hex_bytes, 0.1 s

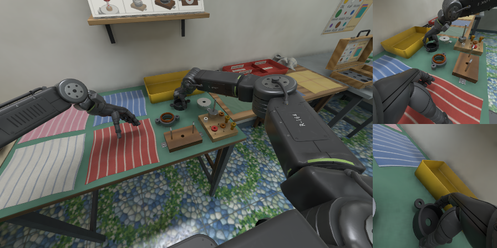R -32 445 598, 0 100 0, -52 0 85, 68, tips 12 -1 104, 20 79 105, 5 80 105, -8 33 50, -18 33 46. L -213 382 354, 39 83 -41, -35 -28 -90, 81, tips 13 10 103, 18 -89 104, 3 -90 105, -11 -90 102, -24 -88 86. Base. Head -20 45. Camera 467, 0 71 71, 100 0 0

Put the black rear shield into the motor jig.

8057FC7CC800800800577800800800800800800800800800800800800800800800800800800800800800000800800800800800800800800800800800800800800800800800800800800
